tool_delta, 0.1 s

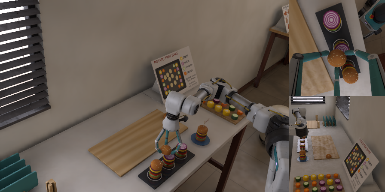R 199 1007 1090, -1 100 1, -2 1 -100, 52, tips 0 -33 199, 28 17 199, -28 16 199. Base. Camera 1113, 5 54 84, 100 -9 0

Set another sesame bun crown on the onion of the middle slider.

R523506517499501500485t500502500i497498499m503499500 B500500500
